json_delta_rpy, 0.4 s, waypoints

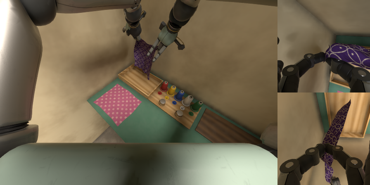R 638 -129 1150, 44 11 -89, -66 71 -24, 0, tips 0 -5 145, 23 84 143, 0 6 149, -23 83 143. L 782 28 1148, 65 1 -76, -52 -71 -46, 0, tips 0 10 144, 23 -78 145, 0 -4 144, -23 -78 145. Base. Head 0 56. Camera 125 -1 1455, 56 0 -83, 0 -100 0

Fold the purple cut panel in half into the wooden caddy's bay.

{"right": {"position": {"x": 0.1, "y": -1.8, "z": -3.4}, "rotation": {"roll": -0.2, "pitch": 1.0, "yaw": -1.6}, "thumb": {"thumb_x": 0.0, "thumb_y": 16.0, "thumb_z": -8.5}, "index": {"index_x": 0.0, "index_y": 4.5, "index_z": -3.2}, "middle": {"middle_x": 0.0, "middle_y": -27.4, "middle_z": -16.1}, "ring": {"ring_x": 0.0, "ring_y": 4.9, "ring_z": -3.6}}, "left": {"position": {"x": 0.3, "y": 0.5, "z": -2.8}, "thumb": {"thumb_x": 0.0, "thumb_y": -12.7, "thumb_z": -6.0}, "index": {"index_x": 0.0, "index_y": -0.6, "index_z": -0.3}, "middle": {"middle_x": 0.0, "middle_y": 16.6, "middle_z": -8.8}, "ring": {"ring_x": 0.0, "ring_y": -0.1, "ring_z": -0.5}}, "base": {"forward": 0.0, "left": 0.1, "turn_left": 0.0}}
